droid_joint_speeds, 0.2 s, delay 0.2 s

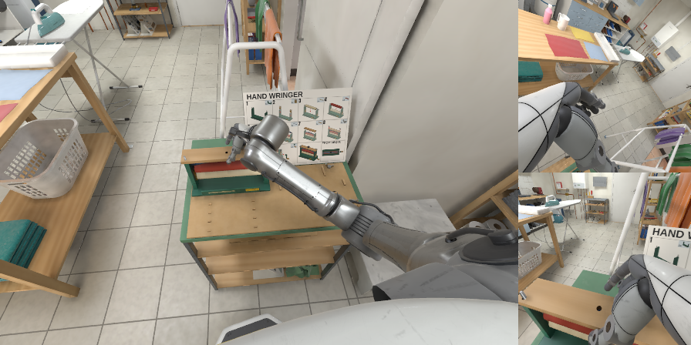R joints 25 20 -31 106 16 -69 69, 670 -81 193, 11 53 -84, 98 -21 0, 46, tips 12 8 134, 16 94 136, 7 47 80, -11 43 71. L joints 65 82 -22 120 -108 80 -41, 591 240 643, 61 -69 -39, -58 -72 37, 104, tips 9 10 133, 25 -112 135, 6 -113 135, -11 -113 131. Torso joints 883. Base. Head -17 52. Camera 128 -21 755, 59 -18 -79, -29 -96 0

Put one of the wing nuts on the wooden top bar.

[0.05, 0.05, 0.06, 0.14, 0.09, -0.16, 0.01, 0.56, 0.000, 0.000, 0.000, 0.000, 0.000, 0.000, 0.000, 0.000, 0.000, 0.000, 0.000, 0.000, -0.01, 0.01, 0.00, 0.00, 0.00, -0.01, 0.00, 0.00, 0.000, 0.000, 0.000, 0.000, 0.000, 0.000, 0.000, 0.000, 0.000, 0.000, 0.000, 0.000, 0.000, 0.000, 0.000, 0.00, 0.00, 0.00]
